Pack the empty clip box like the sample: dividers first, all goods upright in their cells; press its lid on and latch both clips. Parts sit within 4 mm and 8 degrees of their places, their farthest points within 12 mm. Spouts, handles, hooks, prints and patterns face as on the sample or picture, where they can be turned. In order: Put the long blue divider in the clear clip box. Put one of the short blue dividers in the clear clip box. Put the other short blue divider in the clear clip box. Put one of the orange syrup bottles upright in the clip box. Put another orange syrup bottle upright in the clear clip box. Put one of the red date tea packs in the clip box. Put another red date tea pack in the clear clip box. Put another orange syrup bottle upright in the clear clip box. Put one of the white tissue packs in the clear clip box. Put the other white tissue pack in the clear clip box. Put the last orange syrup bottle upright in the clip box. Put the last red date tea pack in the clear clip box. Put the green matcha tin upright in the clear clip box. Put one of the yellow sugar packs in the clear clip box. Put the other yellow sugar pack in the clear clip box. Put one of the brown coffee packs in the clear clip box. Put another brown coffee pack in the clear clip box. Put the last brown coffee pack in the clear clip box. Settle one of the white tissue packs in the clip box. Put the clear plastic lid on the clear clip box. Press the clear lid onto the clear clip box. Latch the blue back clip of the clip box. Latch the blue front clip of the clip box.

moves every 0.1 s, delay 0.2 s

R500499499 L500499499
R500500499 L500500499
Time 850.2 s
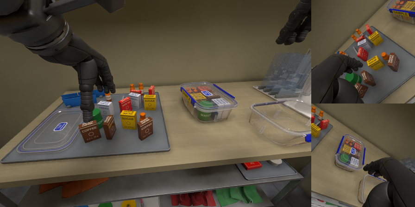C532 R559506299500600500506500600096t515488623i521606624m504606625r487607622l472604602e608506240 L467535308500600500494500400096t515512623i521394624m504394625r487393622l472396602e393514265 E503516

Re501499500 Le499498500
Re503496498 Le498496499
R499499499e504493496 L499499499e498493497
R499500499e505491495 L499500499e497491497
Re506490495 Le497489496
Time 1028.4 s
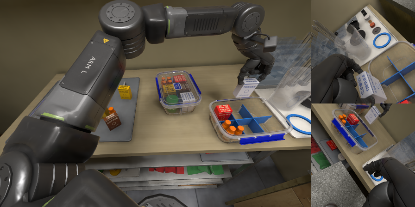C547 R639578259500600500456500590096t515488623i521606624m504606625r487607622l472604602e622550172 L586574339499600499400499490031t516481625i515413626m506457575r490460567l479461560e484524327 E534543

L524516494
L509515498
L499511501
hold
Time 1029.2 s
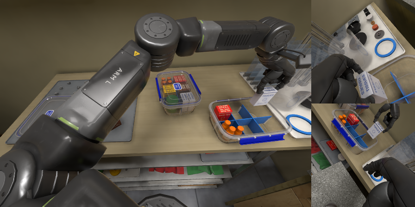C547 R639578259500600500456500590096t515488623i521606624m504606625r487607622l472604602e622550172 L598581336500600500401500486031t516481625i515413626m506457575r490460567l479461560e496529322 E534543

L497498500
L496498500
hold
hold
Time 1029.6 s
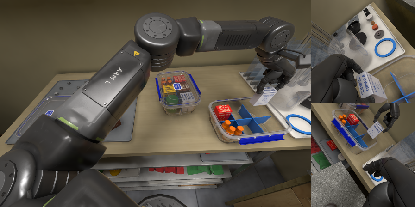C547 R639578259500600500456500590096t515488623i521606624m504606625r487607622l472604602e622550172 L597581336500600500401500486031t516481625i515413626m506457575r490460567l479461560e496529322 E534543

hold
L499500500500500499500
L499501500500501498500
L499503501501502498500
L499503501501502498500
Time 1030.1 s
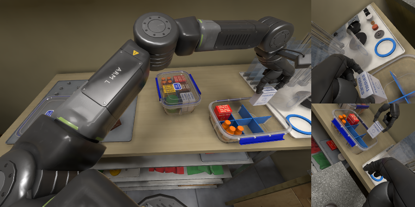C547 R639578259500600500456500590096t515488623i521606624m504606625r487607622l472604602e622550172 L597581336501600500401501486031t516481625i515413626m506457575r490460567l479461560e495529322 E534543

L499504501501502498500
L499506500
L498512500
L498518499
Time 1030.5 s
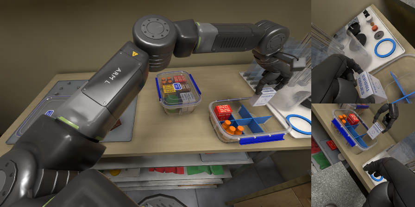C547 R639578259500600500456500590096t515488623i521606624m504606625r487607622l472604602e622550172 L598583337503600501401503489031t516481625i515413626m506457575r490460567l479461560e495531324 E534543

L498524499
L499527500e503512501
L499529500e503511500
L499527499
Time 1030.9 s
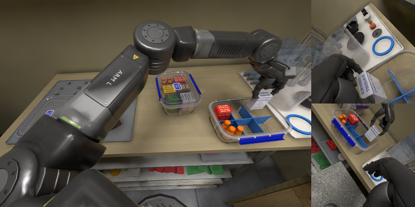C547 R639578259500600500456500590096t515488623i521606624m504606625r487607622l472604602e622550172 L598590337503600501401503489031t516481625i515413626m506457575r490460567l479461560e495535325 E534543

L499521499
L498515499
L498507500
hold
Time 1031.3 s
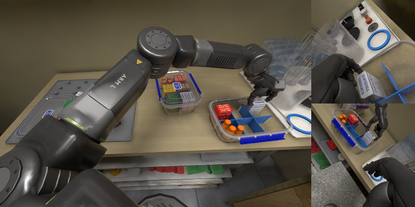C547 R639578259500600500456500590096t515488623i521606624m504606625r487607622l472604602e622550171 L598600337503600501401503489031t516481625i515413626m506457575r490460567l479461560e495538325 E534543

hold
hold
R504499496500498500500 Lt500498500i500502500
R510499492500495500500 L499499499t500499500i500501500
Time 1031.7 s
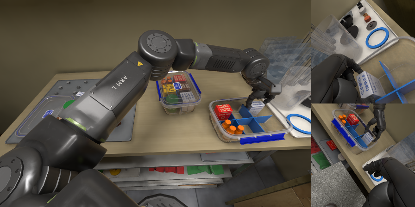C547 R639578259500600500456500590096t515488623i521606624m504606625r487607622l472604602e622550172 L597601337503600501401503489031t516481625i515413626m506457575r490460567l479461560e495538325 E534543

R520499486500491500500 L499500499t500501500i500499500
R527498482500488500500 Lt500501500i500498500
R531498479500486500500 L499499500t500502500i500498500
R529498480500486500500 L499497500t500503500i500497500
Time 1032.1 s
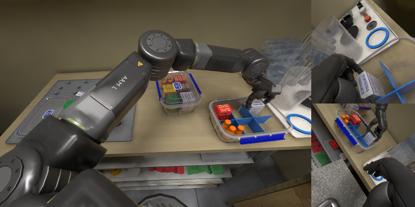C547 R645578256500600500449500586096t515488623i521606624m504606625r487607622l472604602e623550173 L598601337503600501401504489032t516481625i515412625m506457575r490460567l479461560e496539325 E534543

R521499484500489499500 L498492500t500506500
R513499489499492499500 L498485499t500510500i500499500
R505498495 L498476500t500508500
R501498498500498500500 L498470499i500501500
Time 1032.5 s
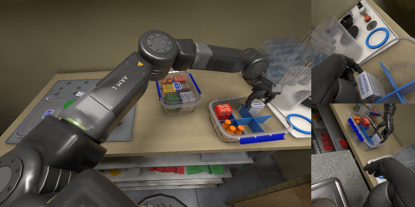C547 R655578249500600501436499577096t515488623i521606624m504606625r487607622l472604602e623550178 L597600337503600501401503489038t515486625i515409626m506457575r490460567l479461560e495538325 E534543

L498472500i500502500
R499499500500500500500 L499479499i500504500
L499489500i500504500
hold
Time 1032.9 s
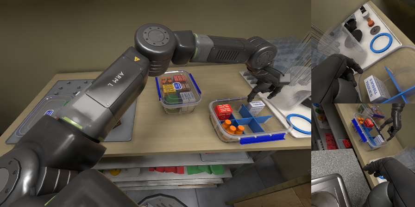C547 R656578248500600501434499575096t515488623i521606624m504606625r487607622l472604602e624549179 L597590337503600501401504489044t516492625i515410626m506457575r490460567l479461560e494534324 E534543

L498498500
R498498499
hold
B500498504
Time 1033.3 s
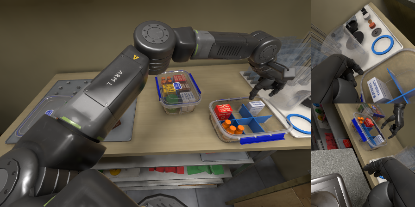C547 R656578248500600500434500575096t515488623i521606624m504606625r487607622l472604602e624549179 L597589337503600501401503489042t516492625i515414626m506457575r490460567l479461560e494533324 E534543

B500491515
B500480531
B501469547
B502461559
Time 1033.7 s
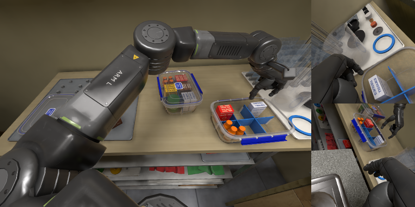C547 R657577247500600500434500575096t515488623i521606624m504606625r487607622l472604602e625549179 L598588336504600501401504489042t516492625i515414626m506457575r490460567l479461560e496533323 E534543

B503456568
B503453573
B503453574
B502455571
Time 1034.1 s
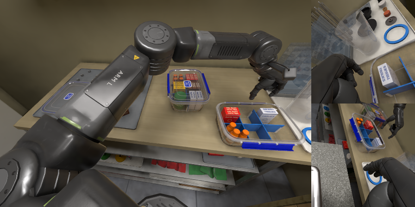C547 R656578248499600500434499575096t515488623i521606624m504606625r487607622l472604602e624550180 L598589337503600501401503489042t516492625i515414626m506457575r490460567l479461560e495533324 E534543

B502461563
B502467553
B501477537
B500487520
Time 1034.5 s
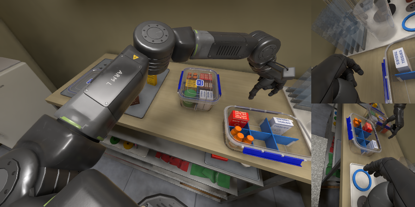C547 R656578248499600500434500575096t515488623i521606624m504606625r487607622l472604602e623549180 L597589337503600501401503489042t516492625i515414626m506457575r490460567l479461560e493533325 E534543

hold
hold
hold
hold
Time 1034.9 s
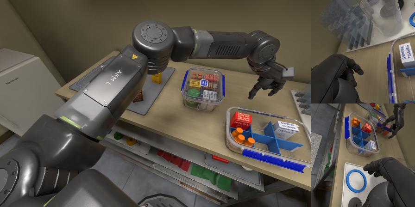C547 R655578248500600500434500575096t515488623i521606624m504606625r487607622l472604602e623549179 L597589337504600501401504489042t516492625i515414626m506457575r490460567l479461560e493533325 E534543

hold
hold
hold
hold
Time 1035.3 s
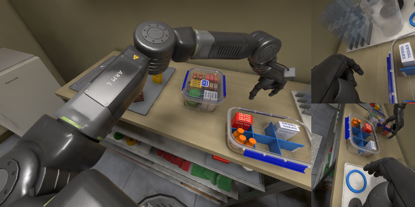C547 R656578248499600500434500575096t515488623i521606624m504606625r487607622l472604602e624549179 L598589337503600501401503489042t516492625i515414626m506457575r490460567l479461560e494533324 E534543

hold
hold
hold
L489498505500496500500i500501500
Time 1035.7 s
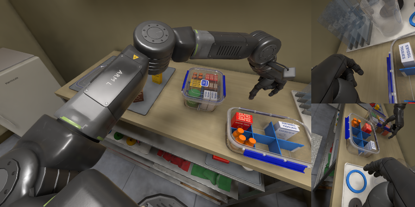C547 R656578248500600500434500575096t515488623i521606624m504606625r487607622l472604602e624549179 L597589337503600501401503489042t516492625i515414626m506457575r490460567l479461560e494533324 E534543

L478498510500491500500t500499500i501503500m500500499r500500499
L468497515500487500500t500491500i501511500m500500497r500500497l500500498
L464498517500485500500t499501500i500501500m500500499r500500499l500500499
L455497522500482500500t499501500i499497500m500500501l500500501e467472505
L446497527499477500500r500500501l500500501
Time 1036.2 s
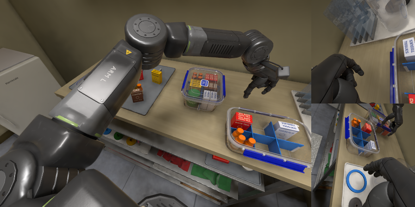C547 R656578248500600500434500575096t515488623i521606624m504606625r487607622l472604602e624549179 L590588341503600502403503477035t516488625i516420626m506457573r490460565l479461559e486528327 E534543

L438497531499474500500i500497500r500500501
L435497532499472500500e454485507
L434498533499472501500e451497510
L435498532499472501500e451506511
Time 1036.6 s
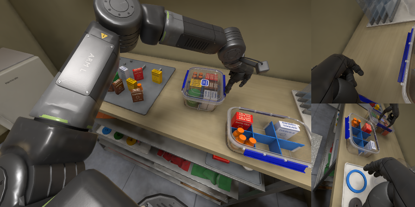C547 R656577248500600500434500575096t515488623i521606624m504606625r487607622l472604602e624549179 L570587351503600502414503450041t515491625i515415626m506457574r490460566l479461560e469517329 E534543

L434498533500472501500e453507508
L435499533500472500500e456508505
L435498533500472500500e456510503
L435498533499472500500
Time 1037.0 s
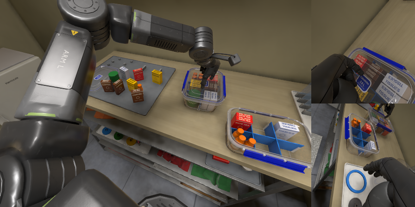C547 R656578248500600500434500575096t515488623i521606624m504606625r487607622l472604602e624550179 L546588364502600502437503422041t515491625i515415626m506457574r490460566l479461560e451520333 E534543

L433499533499471501500
L434500533499472501500e465514499
L435500533500472501500
L434500533499472501500
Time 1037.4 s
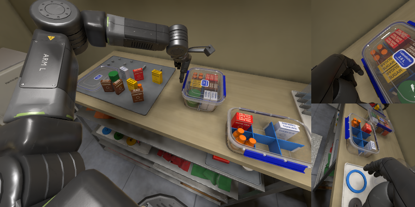C547 R656578248500600500434500575096t515488623i521606624m504606625r487607622l472604602e624550179 L521587376501600502470502405041t515491625i515415626m506457574r490460566l479461560e436523333 E534543

L435500533500472501500
L434500533500472500500
L435500533500472500500
L434501533499472500500
